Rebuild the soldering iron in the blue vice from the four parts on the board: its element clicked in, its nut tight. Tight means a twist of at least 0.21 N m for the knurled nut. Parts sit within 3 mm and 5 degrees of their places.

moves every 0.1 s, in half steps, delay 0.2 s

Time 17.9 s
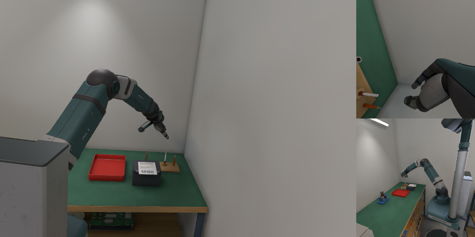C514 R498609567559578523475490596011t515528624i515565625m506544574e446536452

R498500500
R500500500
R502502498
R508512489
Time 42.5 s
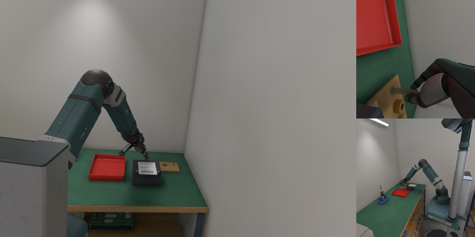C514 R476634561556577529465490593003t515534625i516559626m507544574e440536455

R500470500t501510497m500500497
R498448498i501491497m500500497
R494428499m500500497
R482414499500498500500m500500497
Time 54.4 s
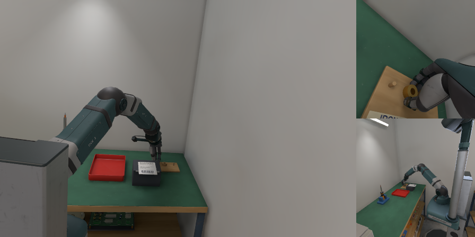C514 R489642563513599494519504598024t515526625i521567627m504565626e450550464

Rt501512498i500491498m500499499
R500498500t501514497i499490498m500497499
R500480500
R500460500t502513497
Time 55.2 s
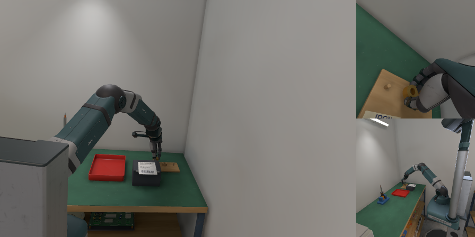C514 R488635563513599494519504598022t514527624i521566626m504563625e449547462

R434410497500490500500
R417424498500486500500
R405438498500484500500
R397450499500484500500
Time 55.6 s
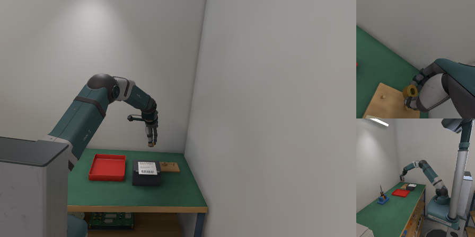C514 R479616562513599495515503599022t515527624i522565626m504563625e444538456

R391458498500484502500
R387466497498482502500
R387466497498482500500
R387468497500482500500
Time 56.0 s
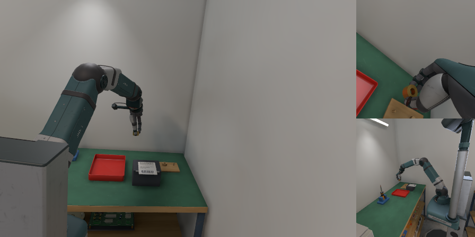C514 R459605562514599497503503600022t515527624i522565626m504563625e435531450

R387466497500482500500
R385468499500480500500
R385466499500480500500
R385468497500482502500
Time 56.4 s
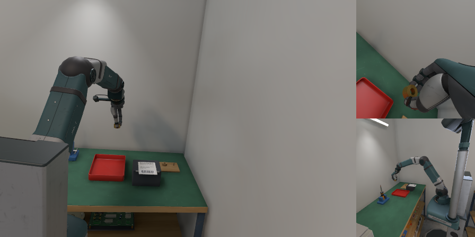C514 R435598561514599498489503599022t515527624i522565626m504563625e428528447

R387466497500482502500
R387468497498480500500
R385468497500480500500
R385468497500482500500
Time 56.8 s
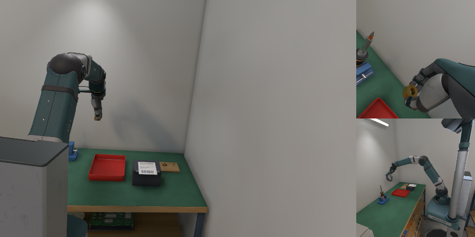C514 R412591560514599500475503597022t515527624i522565626m504563625e421527445

R393470496500482502500
R403478496500484500500
R421492497500488500500
R441504498500492502500
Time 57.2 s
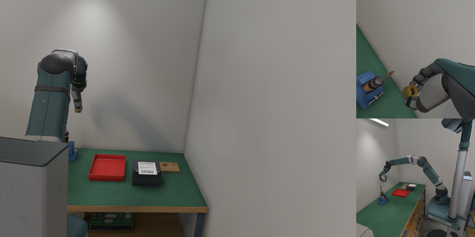C514 R389584560514599502462504592022t515527624i522565626m504563625e414528447

R468508499
hold
R496500497
hold
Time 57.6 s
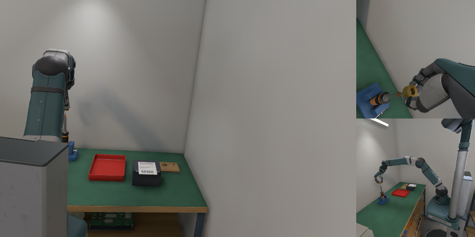C514 R377584559514599502456504590022t515527624i522565626m504563625e410530448

hold
hold
R502516498509506508500
R504534499518512513500
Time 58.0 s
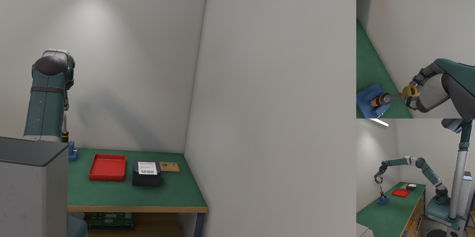C514 R376584559514599503456504590022t515527624i522565626m504563625e410530448

R505542493524508514500t503512497
R503542492525504510500
R503536492521500508500
R503528494515500505500
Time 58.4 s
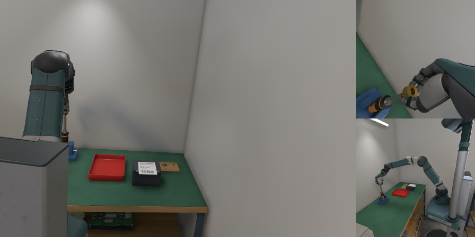C514 R377590559507599513461491592022t515527624i522565626m504563625e411526443

R501516496510500502500
R500508500
R499502504500500500500
R499500508498500500500
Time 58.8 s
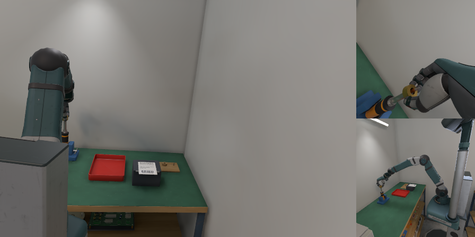C514 R377596558503597525462478590022t516527624i522566626m504562625e412524440

R499502508492500499500
R497506506487500496500
R500508502481500495500
R500510500479500494500
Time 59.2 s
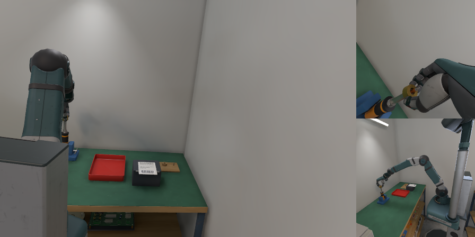C514 R377596559504597523462480590022t516527624i522566626m504562625e412525441

R500510500485500495500
hold
hold
R500492498
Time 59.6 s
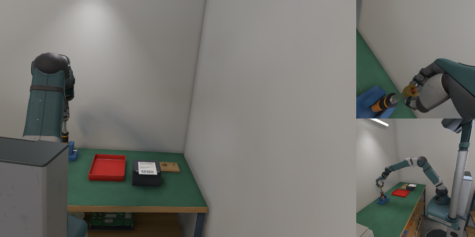C514 R377597559507599511461493592022t515527624i522566626m504562625e411528445

R500480498
R500480500
hold
hold
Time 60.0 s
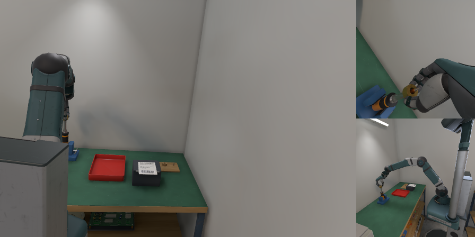C514 R377595559508599510461494592022t516527624i522566626m504562625e411528445

hold
R500500498501508506500t501512498i499489497m501499500
R502502498500514512500
R504504499500516514500
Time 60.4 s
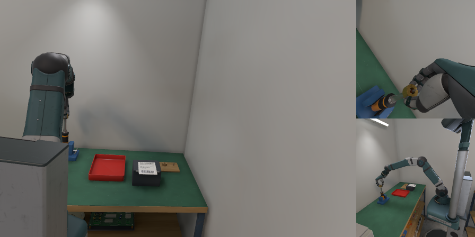C514 R377594559508599510461494592022t516527624i522566626m504562625e411528445

R504504499502516512500
R505506495512510512500
R503508492521504508500
R501508494517500505500
